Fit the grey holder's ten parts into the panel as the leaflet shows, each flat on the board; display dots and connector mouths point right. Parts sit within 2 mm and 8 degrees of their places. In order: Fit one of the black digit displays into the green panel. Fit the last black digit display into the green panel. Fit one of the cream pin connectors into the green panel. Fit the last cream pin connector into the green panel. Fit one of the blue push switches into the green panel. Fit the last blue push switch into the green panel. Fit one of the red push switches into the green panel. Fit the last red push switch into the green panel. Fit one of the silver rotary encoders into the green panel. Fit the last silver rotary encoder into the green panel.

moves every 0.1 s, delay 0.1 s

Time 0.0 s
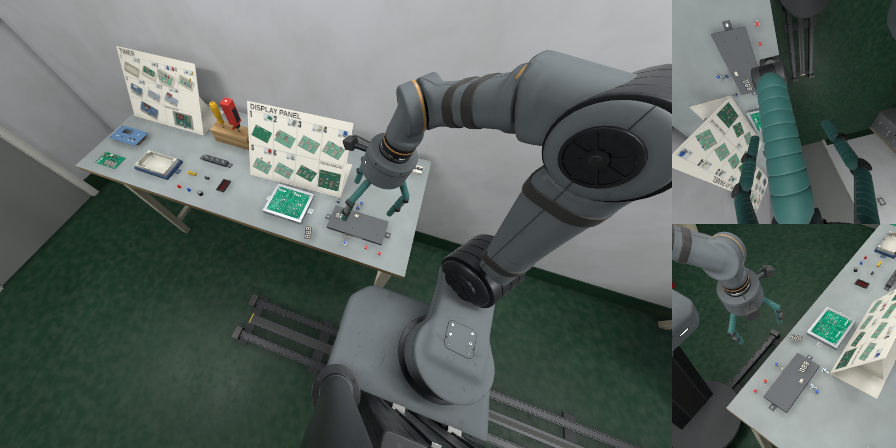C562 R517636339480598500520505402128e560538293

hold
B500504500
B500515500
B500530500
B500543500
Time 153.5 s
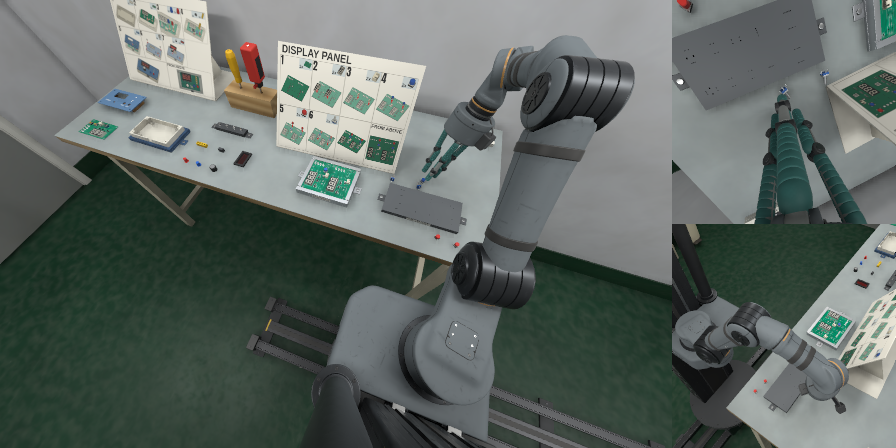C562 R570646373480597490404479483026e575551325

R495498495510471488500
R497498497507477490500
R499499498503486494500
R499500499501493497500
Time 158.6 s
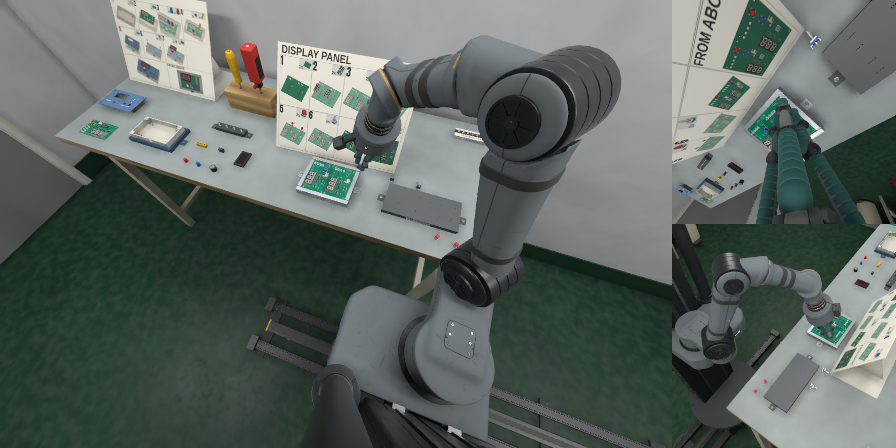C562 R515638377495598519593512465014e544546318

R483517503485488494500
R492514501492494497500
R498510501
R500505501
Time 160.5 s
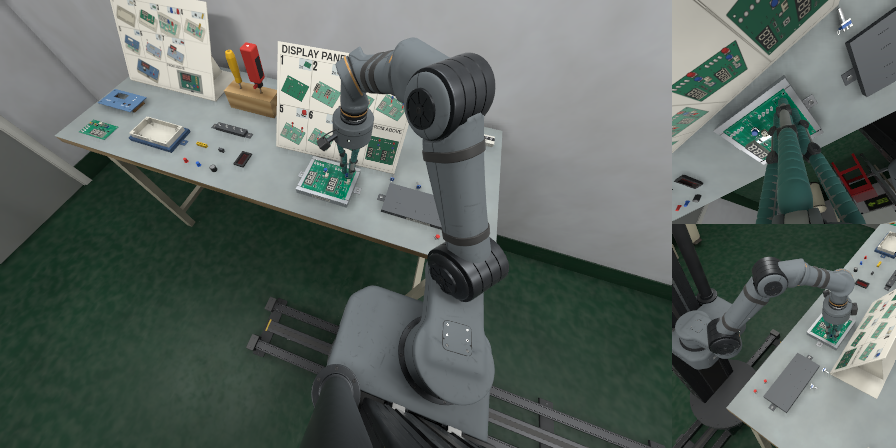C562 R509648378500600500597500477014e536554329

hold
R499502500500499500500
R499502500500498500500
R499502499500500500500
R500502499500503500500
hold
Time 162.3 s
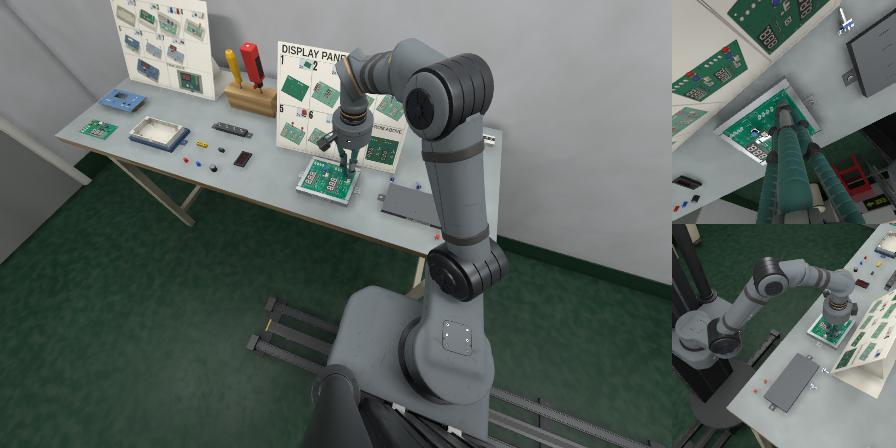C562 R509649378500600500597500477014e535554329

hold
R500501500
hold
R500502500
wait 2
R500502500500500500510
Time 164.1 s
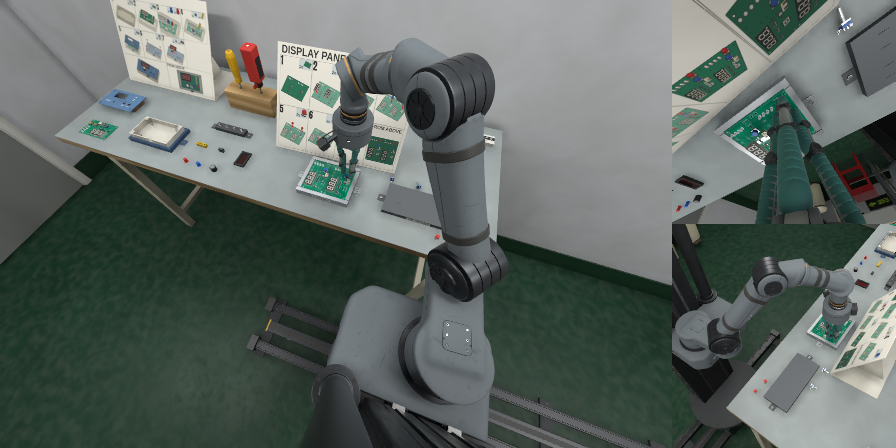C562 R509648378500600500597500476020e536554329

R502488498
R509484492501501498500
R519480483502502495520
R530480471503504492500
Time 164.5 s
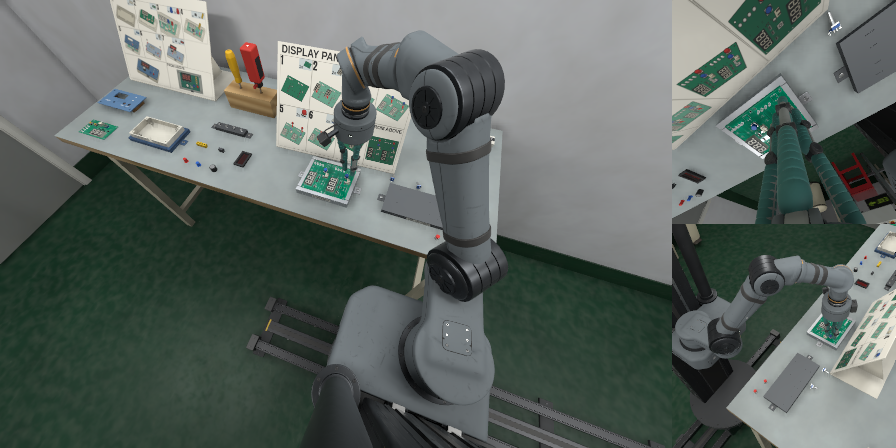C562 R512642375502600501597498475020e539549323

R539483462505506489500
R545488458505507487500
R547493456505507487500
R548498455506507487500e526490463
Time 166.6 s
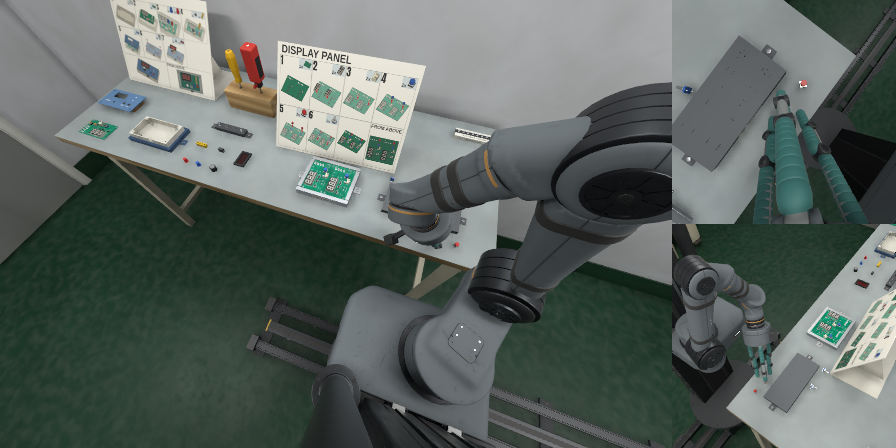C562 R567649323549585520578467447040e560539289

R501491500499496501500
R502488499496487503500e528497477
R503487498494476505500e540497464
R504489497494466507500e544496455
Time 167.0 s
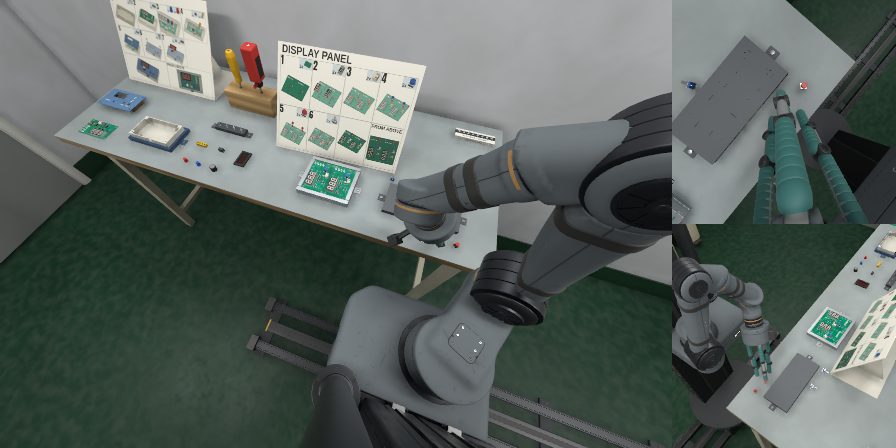C562 R568645323544587523586468460040e571538279

R504493499495460507500e543497449
R504496498497458505500e535499447
R504498498500459504500e524500450
R503499498502466502500e513500460
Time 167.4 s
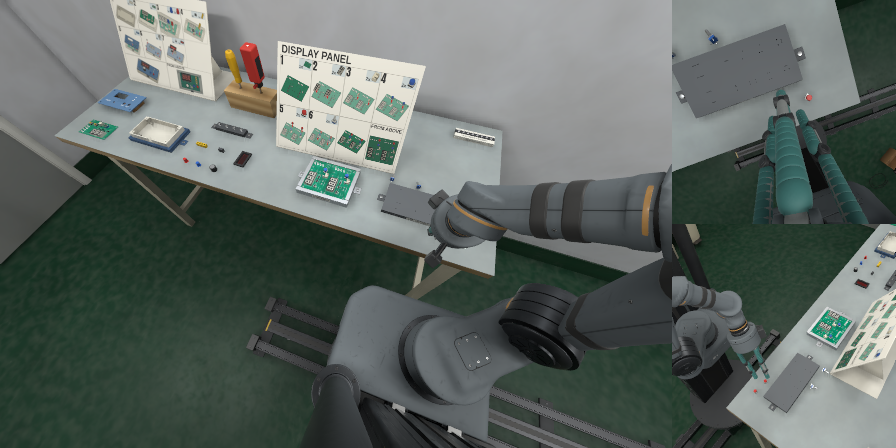C562 R569643322517592536595475518040e586537258

R502501499503474501500
R501502499503477501500
R502502499503479501500
R502502499504484500500
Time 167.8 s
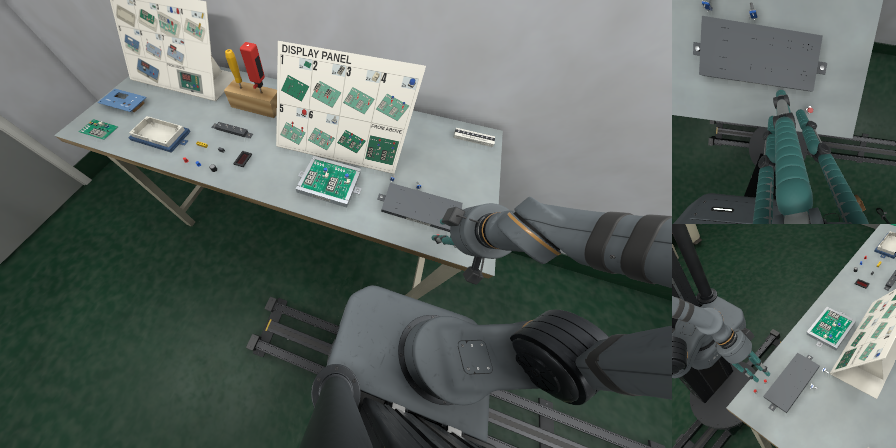C562 R570643322501590543583475550040e588537249

R501503500504488500500
R501504500503490500500
R502502500503492499500
R501501500502495499500
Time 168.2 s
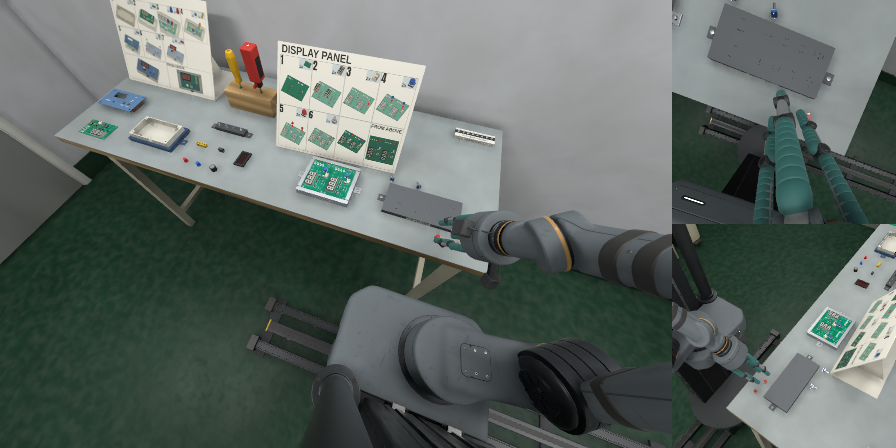C562 R571644322491588548570472565040e585537246

R500501500501497500500
hold
hold
R499500500499499500486
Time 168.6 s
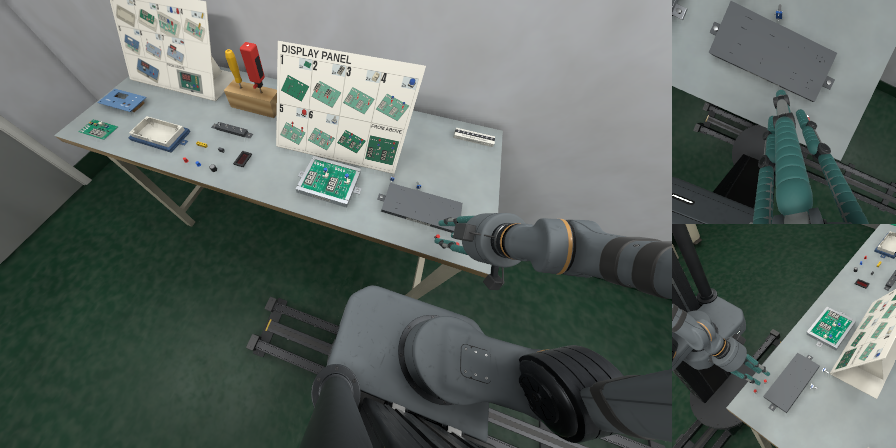C562 R571645322490587548568470567040e585538246

R498500501497495496500
R498501502495490493500
R496501503489480488500
R495502507484470484500
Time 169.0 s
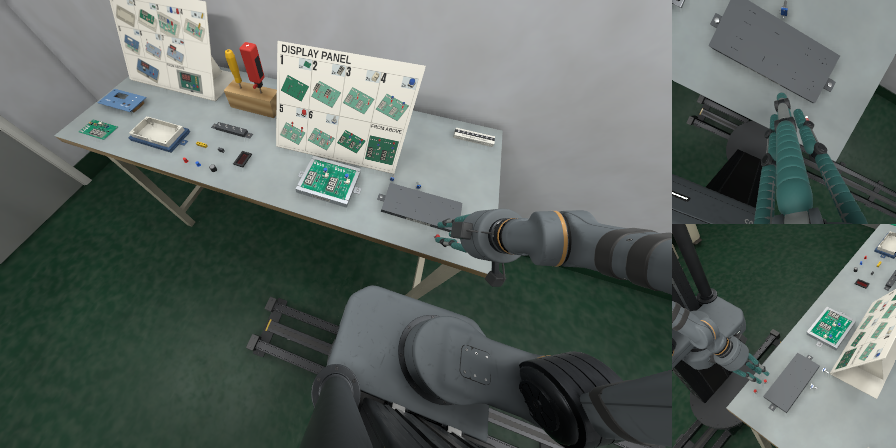C562 R570645322492591542557470576026e584538251

R495503509481465484500
R495503508481464487500
R496502506483469491500
R496502505486475494500
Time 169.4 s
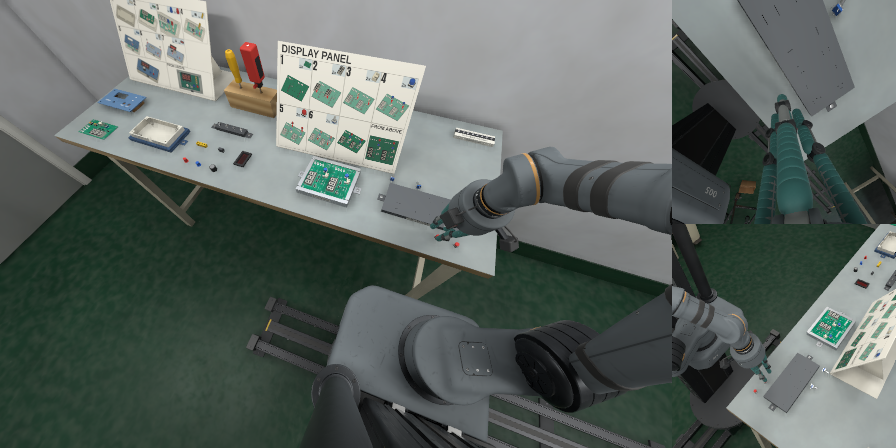C562 R568645325497599512506488599026e582540271

R497502503491484496500
R499501501496493498500
R500500500499498499500
hold
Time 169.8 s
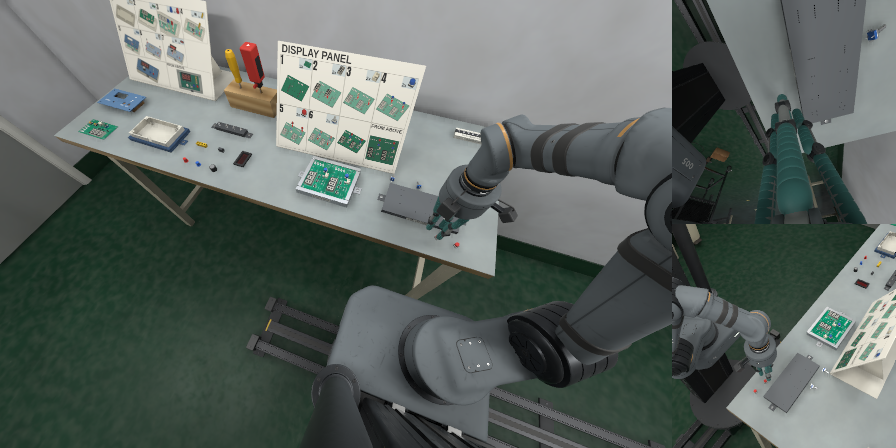C562 R567646326501600500485500599026e580541278

hold
hold
hold
R501502500
R503506499
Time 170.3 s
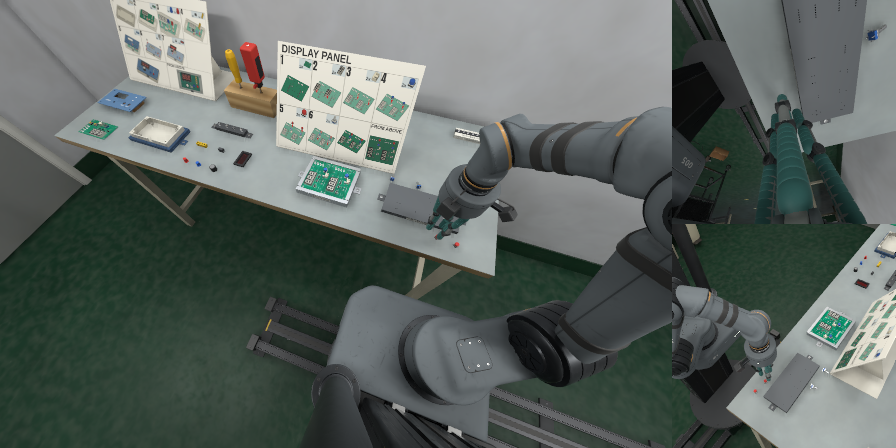C562 R567646326501600500485500599026e580541278

R504512499500499501500
R503515499
R502514499
R500511500
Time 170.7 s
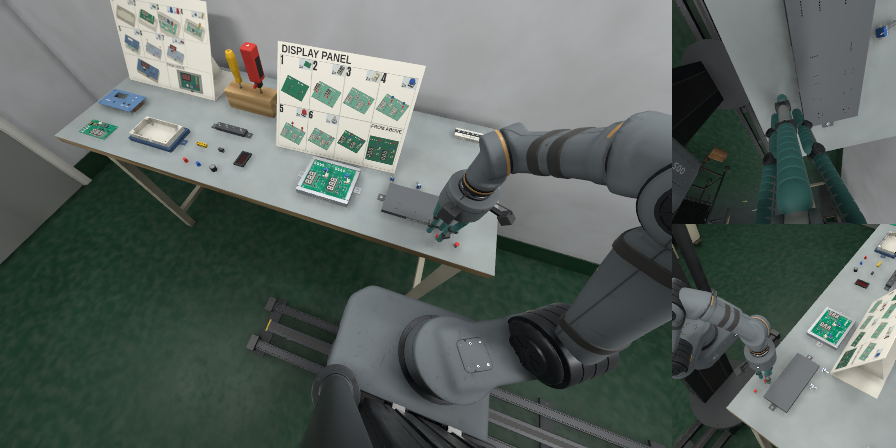C562 R568651326500600500484500599026e580542281

R500507500
R500503500
hold
hold
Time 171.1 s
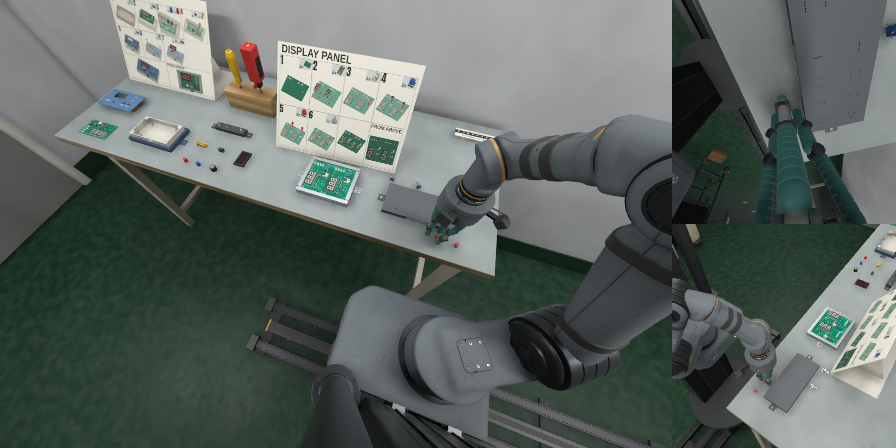C562 R569654326500600500484500599026e580543282

R500500500500500500485
hold
hold
hold
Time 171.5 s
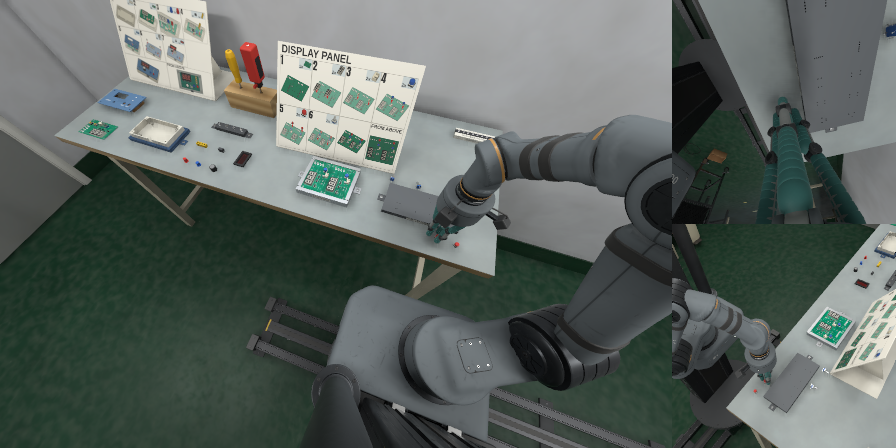C562 R569654326500600500484500599015e580543282

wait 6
R500499500
R500497500
R500493500
R499490501501500500500
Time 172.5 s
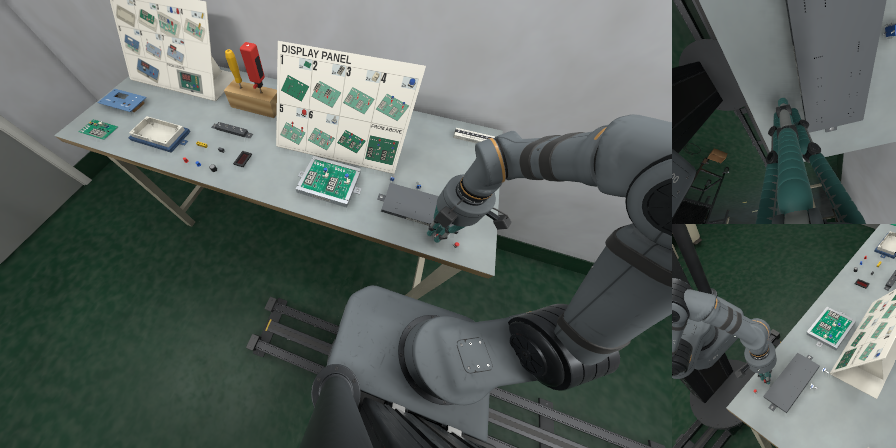C562 R569653326500600500484500599014e580542281

R495484503504499499500
R489478507509497497500
R479475513517494496500
R469475521524490496500e497496468
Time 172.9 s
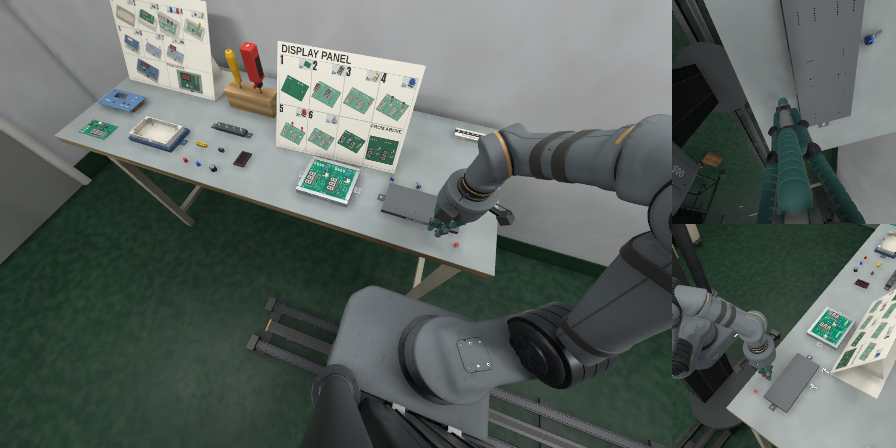C562 R565645328503599511481490598014e580539272

R458478529524486498500
R451483534520484500500
R448489539513483501500
R448492540507483500500
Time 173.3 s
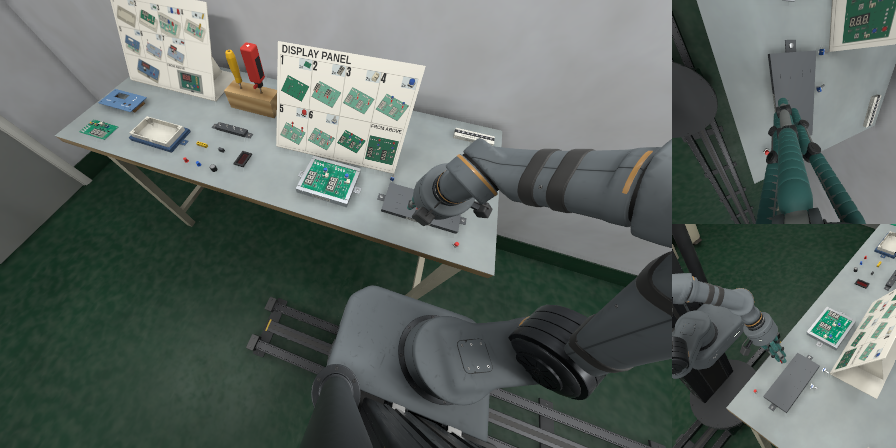C562 R547636342500591542461461584014e575540271

R449495540504483499500
R449498541504483499500
R450501541503484499500
R451503541500485497500
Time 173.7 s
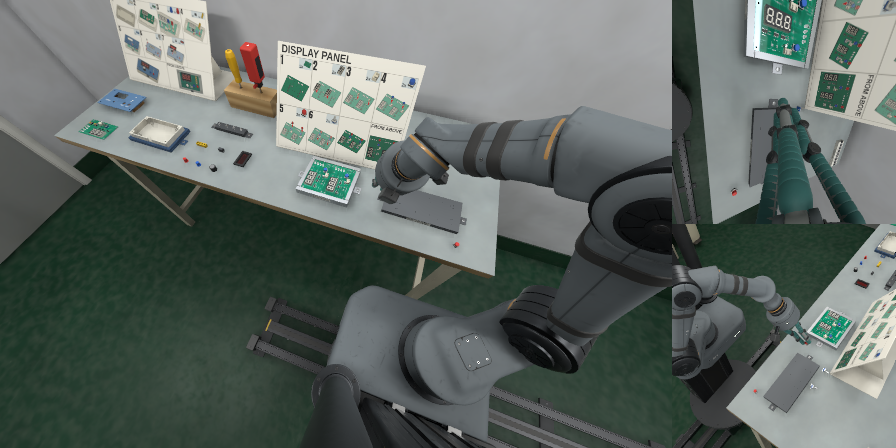C562 R524635359490588546441458569014e564544288

R452506542494485494500
R454508540487486492500
R462510533483489492500
R470510525482492493500
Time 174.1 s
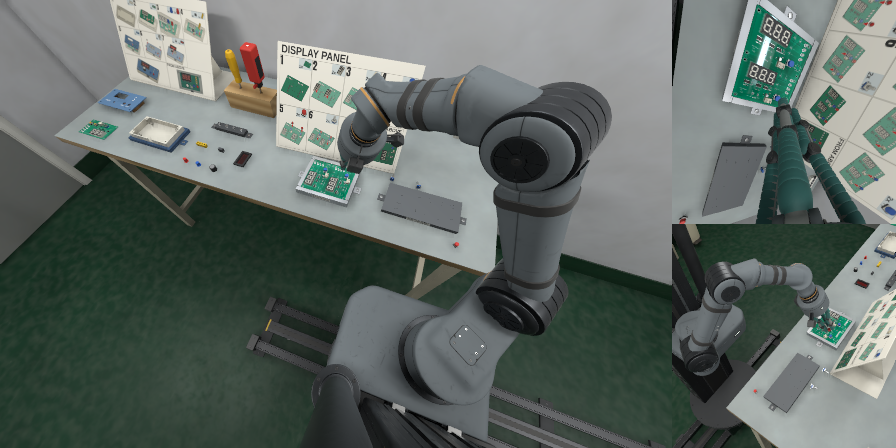C562 R504637376491595529424474559014e545552314

R475510522483493493500
R479513519485494493500
R483517515489497494500
R490515509494499497500
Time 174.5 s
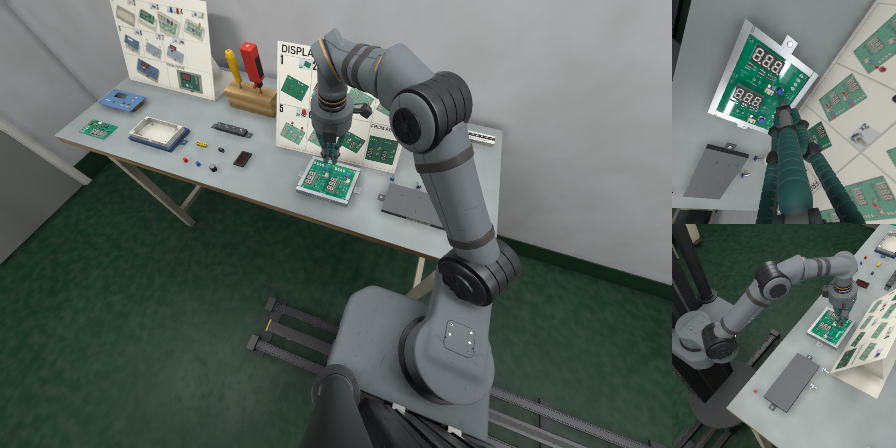C562 R493642385498600503416497555014e526565335

R496511504
R500506502
R500503500
R500502500
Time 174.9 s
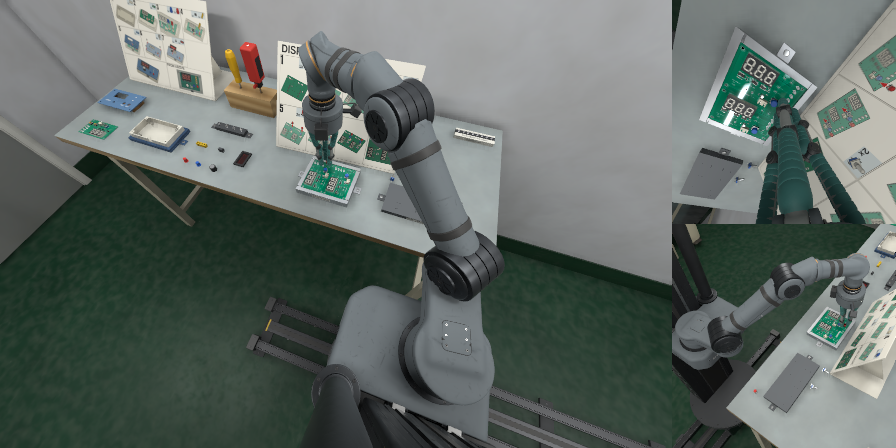C562 R491646387500600500416500554014e523568338

hold
R501500500
hold
hold
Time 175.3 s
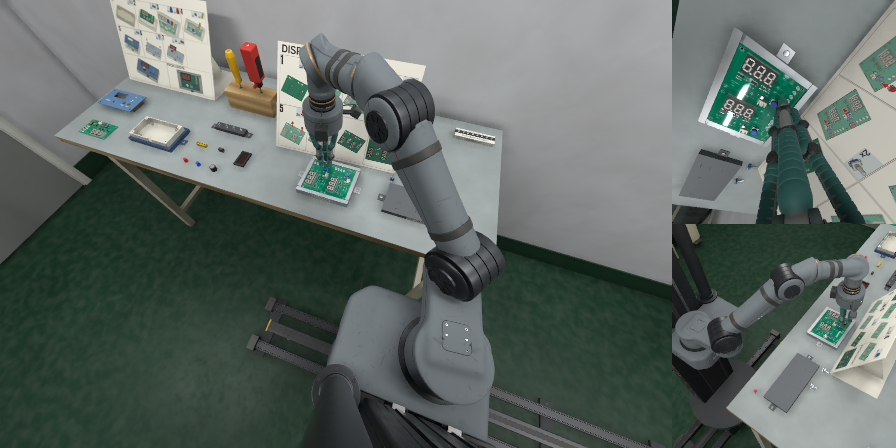C562 R491647387500600500416500555014e523568338

R500502500500501500500
R500503499
R500504499500501500500
R500504500500501500500
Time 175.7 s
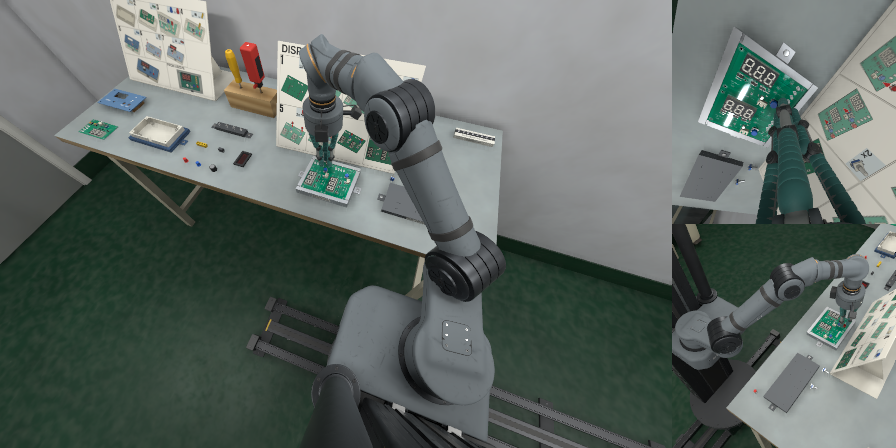C562 R491648387500600500417500555014e524568338

R500504500
R500504500
hold
hold
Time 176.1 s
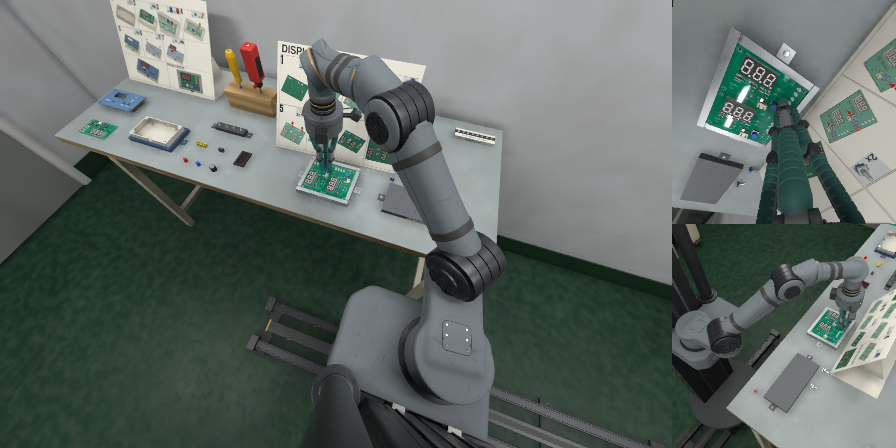C562 R491649387500600500417500556014e523569338

R500501500
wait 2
R499502500500498500500
R499502500500497500500
R499502500500501500500
R500502500499505500500
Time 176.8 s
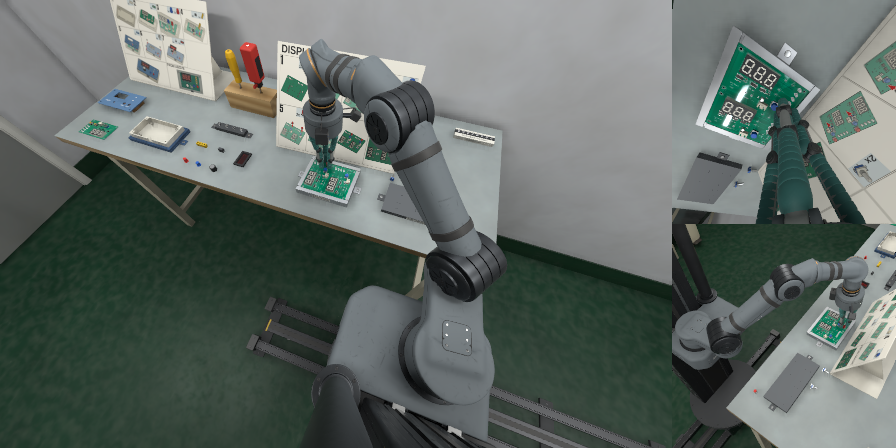C562 R491649387500600500416500554014e523569338

hold
R500502500500501500500
R500502501500497500500
R500502501500495500500
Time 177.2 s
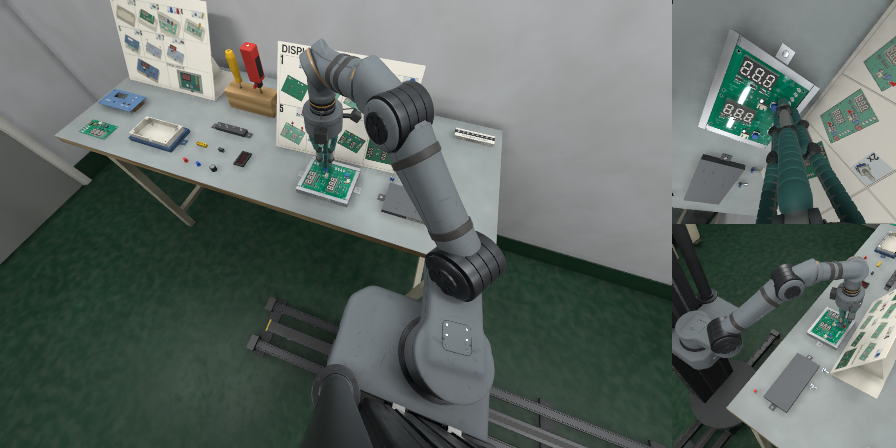C562 R491649387500600500418500557014e523569338

R499502500500498500500
R499502499500502500500
R500502499500504500500
R501502499500504500500
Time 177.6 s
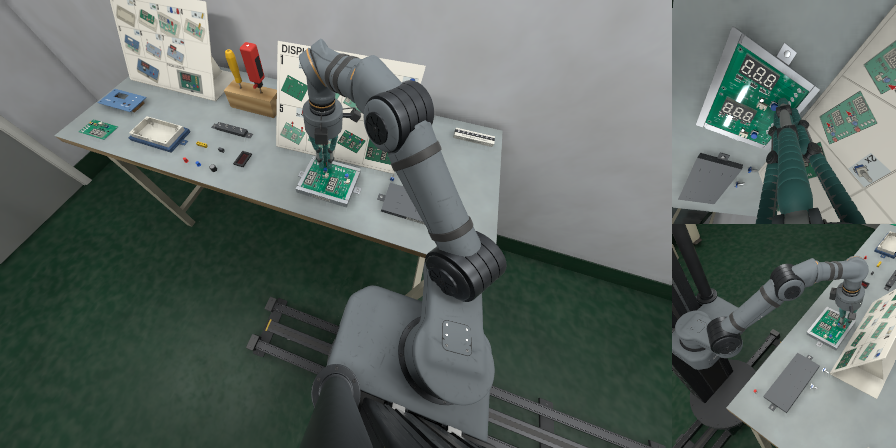C562 R491649387500600500417500556014e523568338

R501502500499500500500
R501502501499495500500
R500502502500497500500
R499502501500501500500
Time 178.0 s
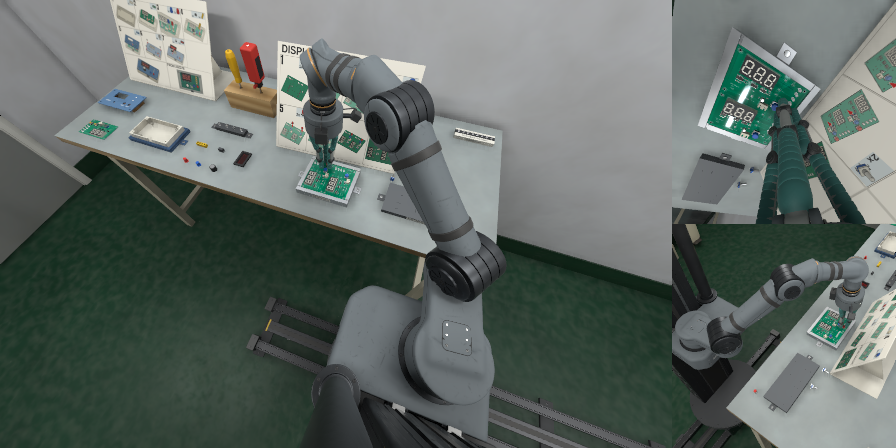C562 R491649387500600500416500555014e523569338

hold
hold
hold
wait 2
R499502500500503500500
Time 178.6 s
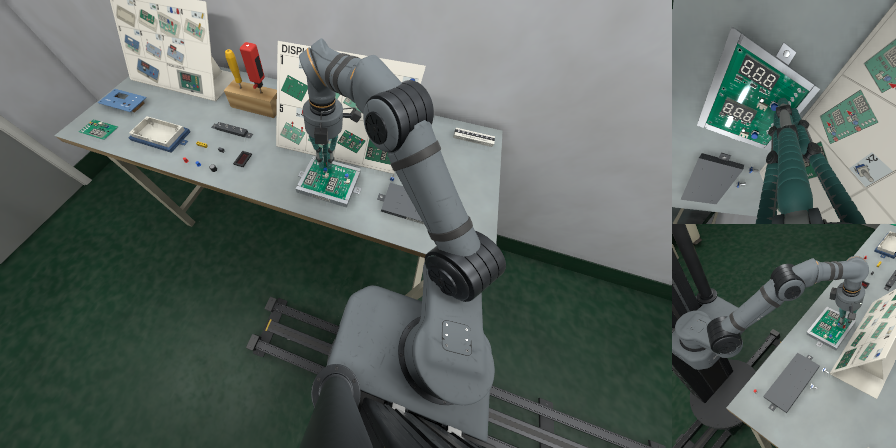C562 R491649387500600500417500556014e523569338

R498502500500505500500
R499502500500499500500
R500502499500493500500
R501500499500494500500
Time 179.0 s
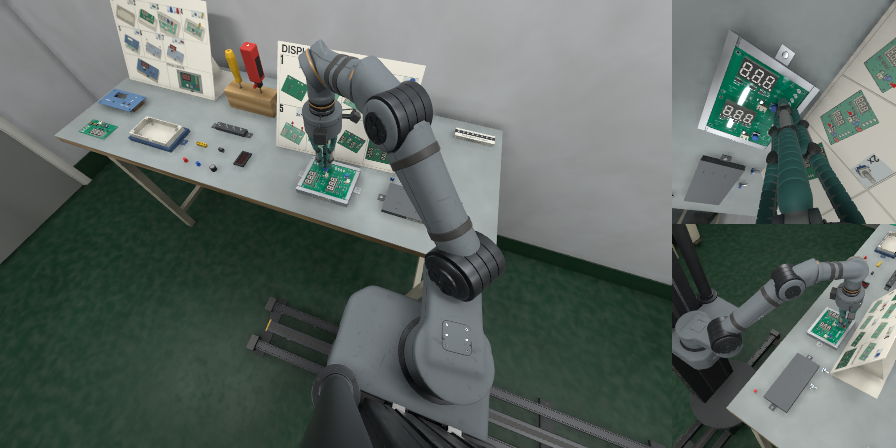C562 R491650387500600500417500555014e523569338

R501499499500499500500
R501499501500505500500
R500499501500508500500
R500500501500503500500
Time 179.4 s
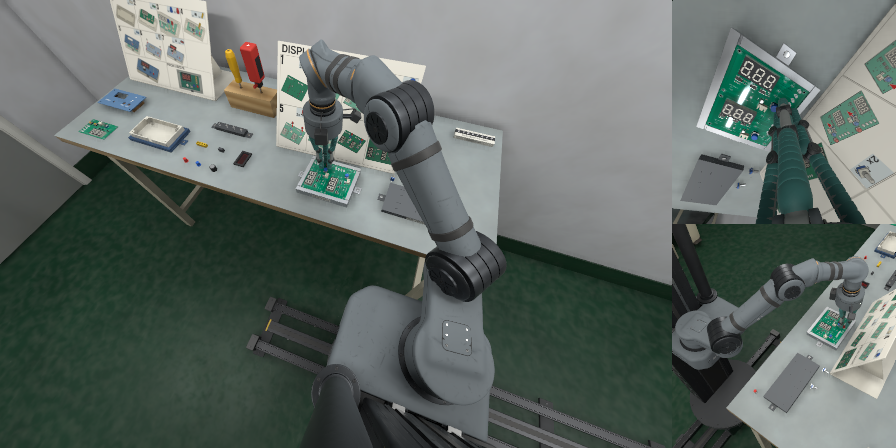C562 R491649387500600500419500559014e523569338

R499500501500496500500
R499500500500493500500
R499500499500494500500
R500500498500501500500
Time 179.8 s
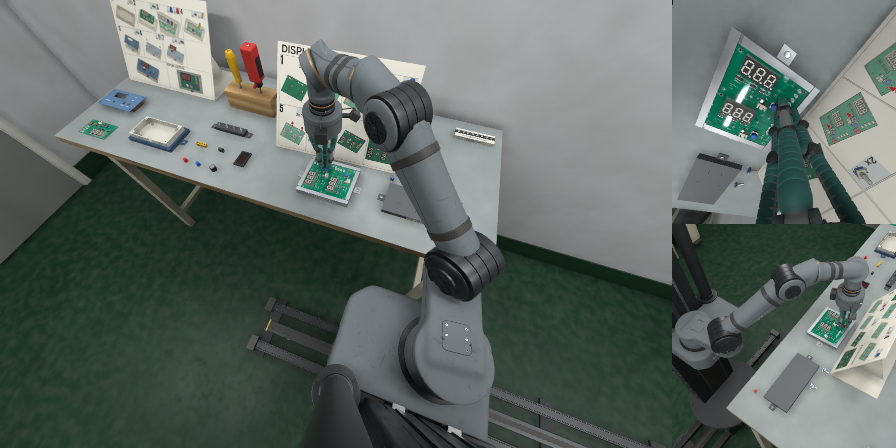C562 R491650387500600500415500553014e523569338

R500500499500508500500
R501500500
R502500500500501500500
R501500501500495500500
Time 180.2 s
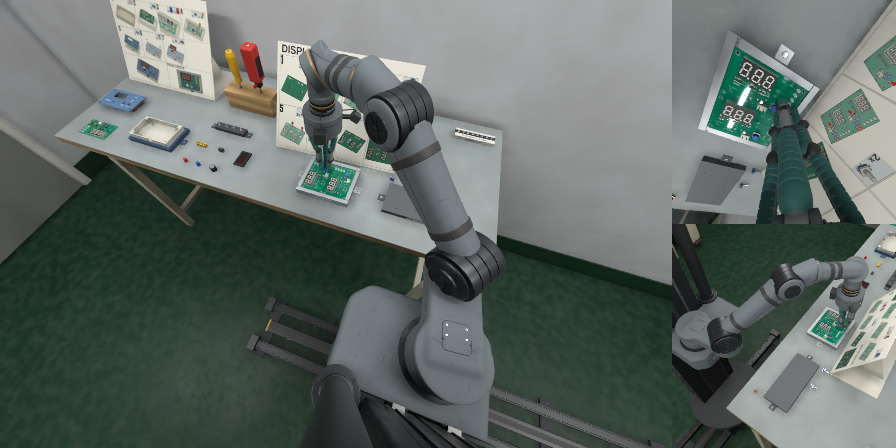C562 R491650387500600500419500559014e523568338

R501500501500492500500
R499500501500497500500
R498500501500504500500e499505502
R499500500
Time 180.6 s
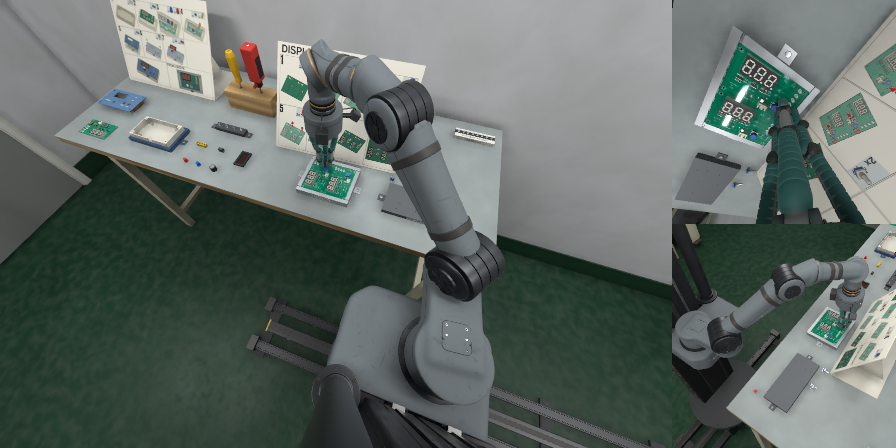C562 R491650387500600500417500556014e523569338

R500501499
hold
hold
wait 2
R500501500
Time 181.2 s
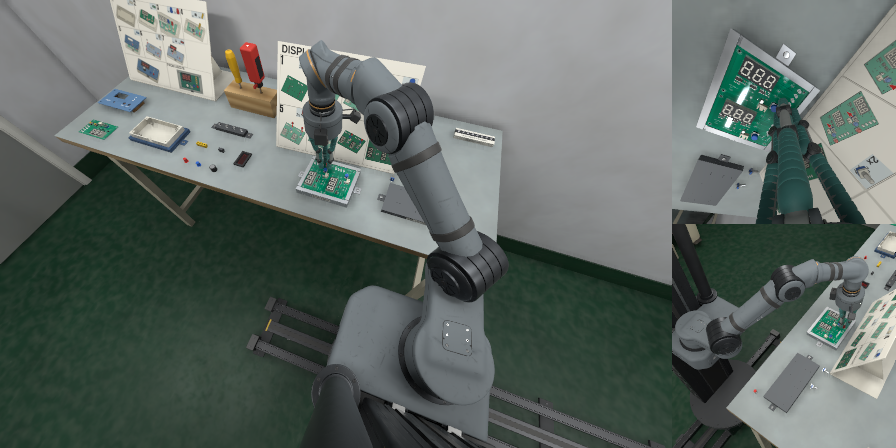C562 R491650387500600500417500556014e523570338

R500502500
hold
hold
R500501500500500500510
R500501500500500500506
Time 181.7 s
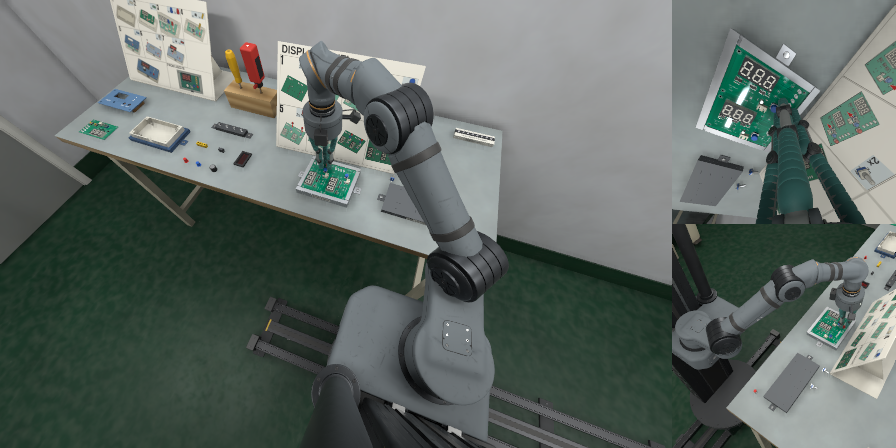C562 R491650387500600500417500556014e523570338

hold
hold
hold
hold
R500498500
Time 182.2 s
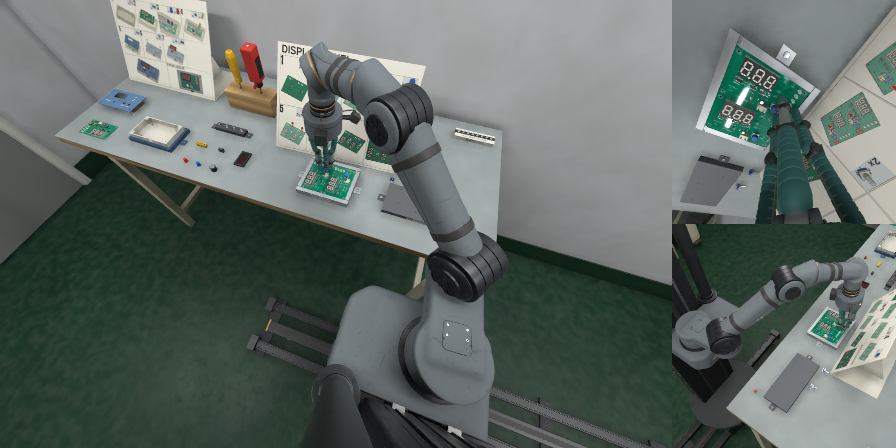C562 R491650387500600500417500556020e523570338

R500496500
R500494500
R500492500
R501491500
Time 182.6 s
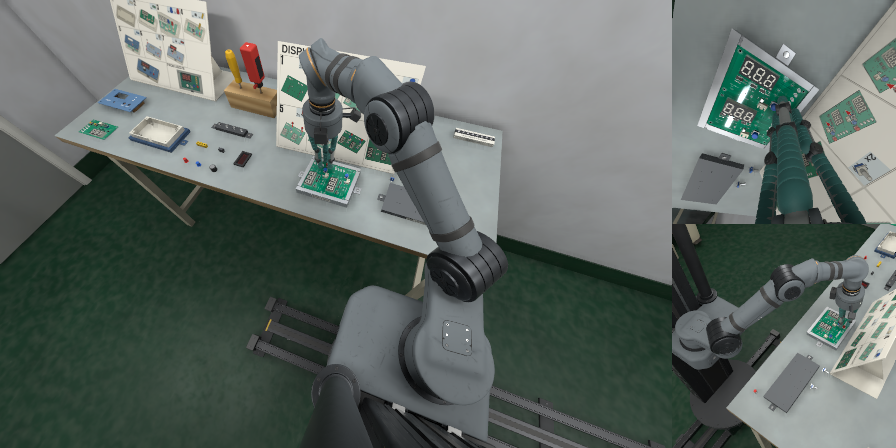C562 R491648387500600500417500556020e523569338

R503490498501501500500
R510486493506505502500
R518482486512511505500
R528481479515519509500
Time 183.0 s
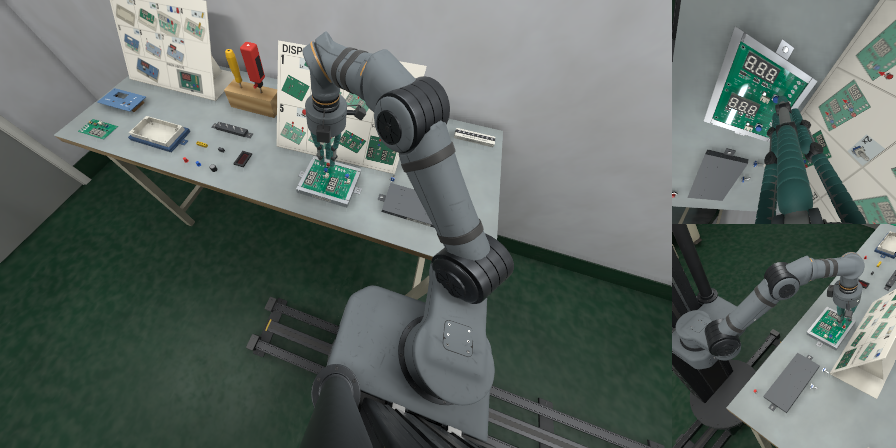C562 R495642384497599510423492563020e532561329

R534484474516525511500
R539488470513530512500
R542490467509533513500
R546493466503535512500
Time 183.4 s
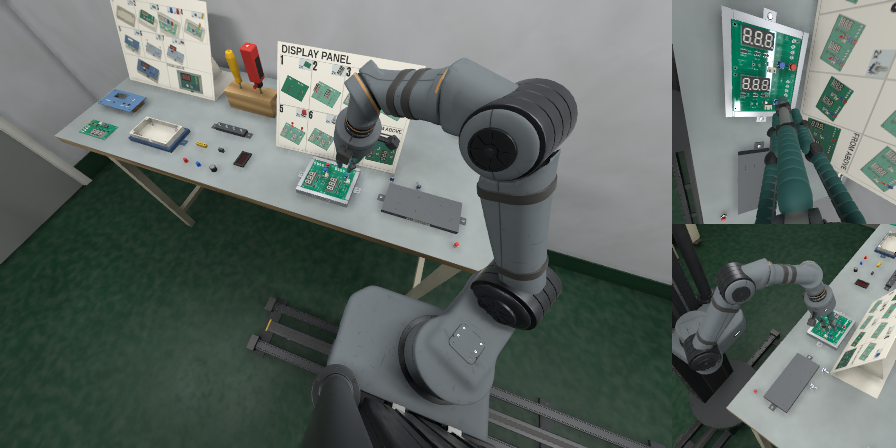C562 R512636372490593534459465584020e554548303

R548495466498536511500
R548497467496537510500
R549498466495537509500
R550499466495537509500
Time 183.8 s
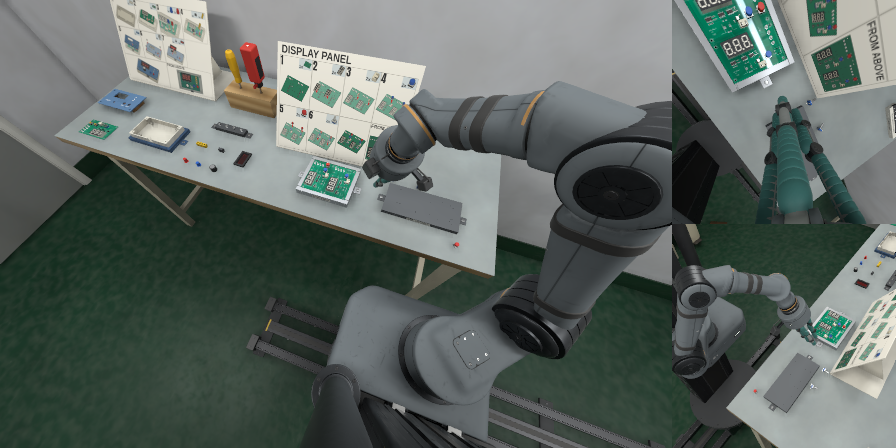C562 R533634356495593537515464592020e569542286

R550501466496536508500
R550503466496537508500
R550504466494537507500e516498469
R551505467491537507500
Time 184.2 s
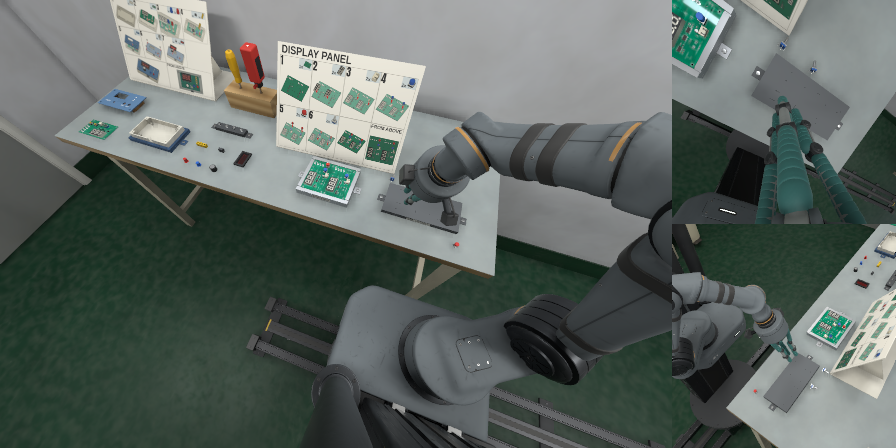C562 R555635341502594533566474571020e578540270

R550506468488536507500
R549510469484535507500
R548514471482533507500
R539516477484524505500
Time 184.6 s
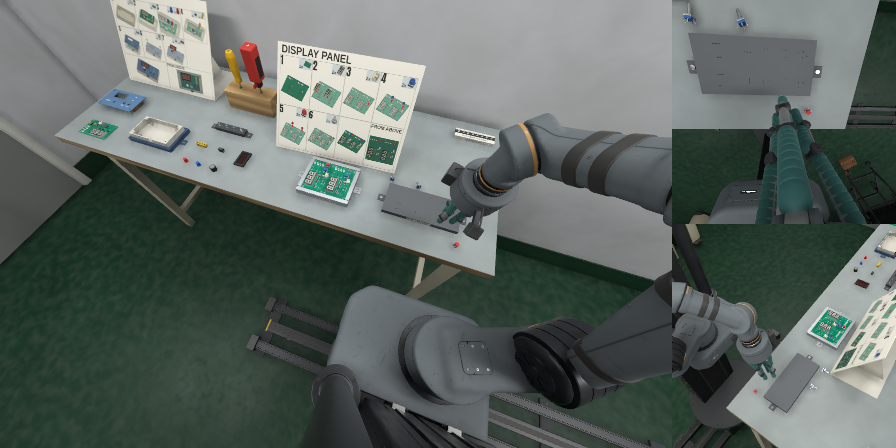C562 R576639327503599511595494530020e584540267

R526517484489513503500
R515514490494505501500
R507510495498501500500
R502506499
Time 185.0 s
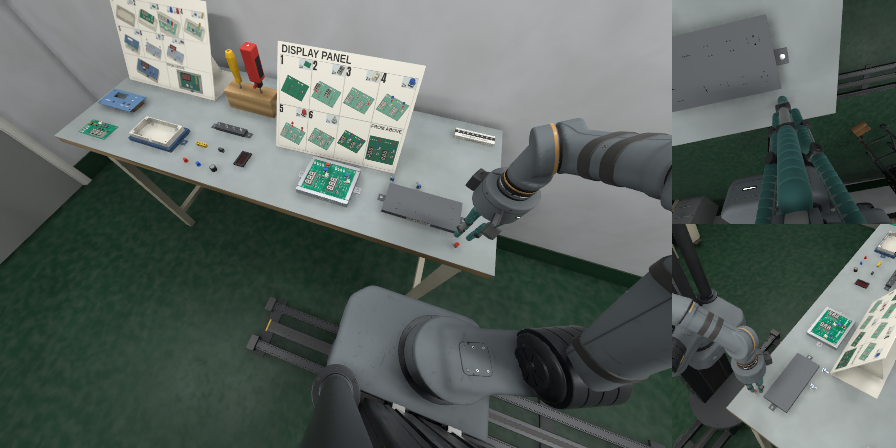C562 R584645322500600500598500519020e586541271

R500503500
R500501501
hold
hold
R500500500
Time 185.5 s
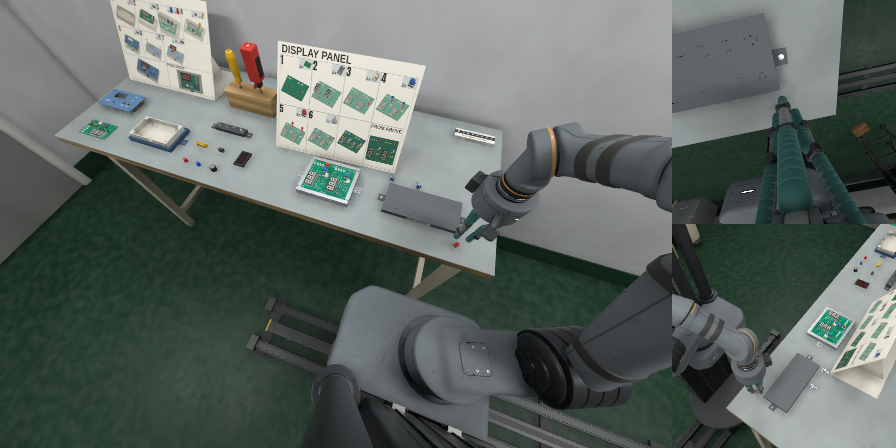C562 R584646322500600500598500519020e586541272

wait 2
R499503498
R499506497
R499511496500499500500
R499515497
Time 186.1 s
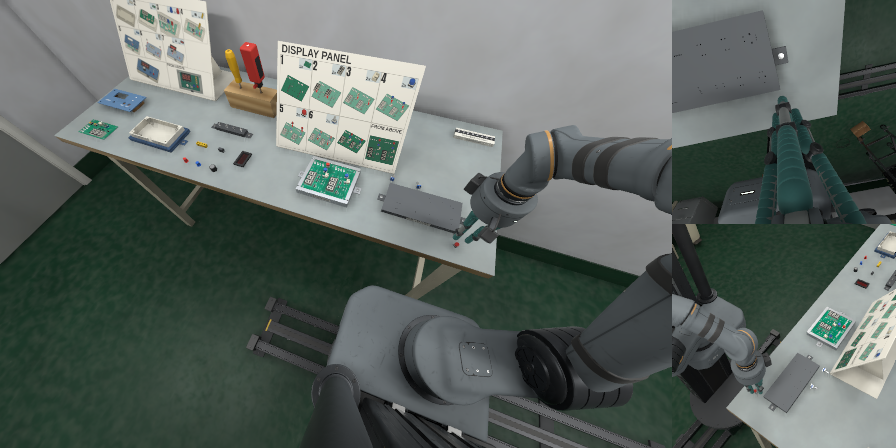C562 R583648321500600500598500520020e585542272

R499514498500499500500
R499511499
R500507500
R500503500
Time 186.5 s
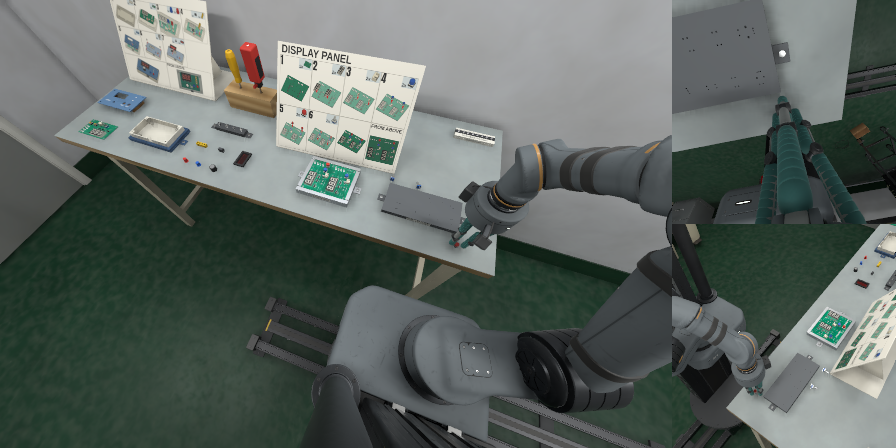C562 R583653321500600500598500521020e585543275

R500501500
hold
hold
R500500500500500500491
hold
